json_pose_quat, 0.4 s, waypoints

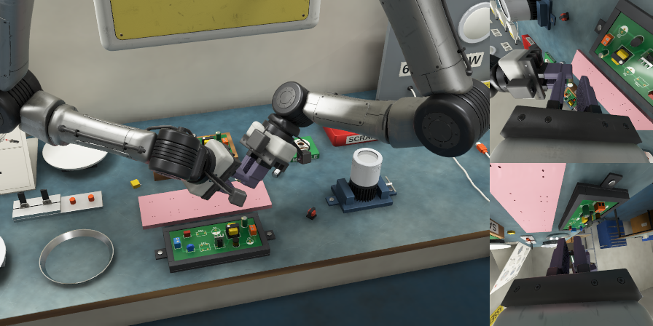R 59 -80 921, -30 64 -71, -91 -42 0, 11. L 28 -46 950, 30 -64 -71, -12 71 -69, 22. Base. Camera -817 129 1703, 75 -17 -64, -23 -97 0
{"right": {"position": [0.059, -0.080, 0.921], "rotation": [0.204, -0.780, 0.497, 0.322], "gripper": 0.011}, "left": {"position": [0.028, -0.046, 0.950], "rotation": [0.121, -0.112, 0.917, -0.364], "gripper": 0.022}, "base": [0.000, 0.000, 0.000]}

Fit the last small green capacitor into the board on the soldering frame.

{"right": {"gripper": 0.000}, "left": {"position": [0.035, -0.057, 0.938], "rotation": [0.116, -0.126, 0.914, -0.367]}}
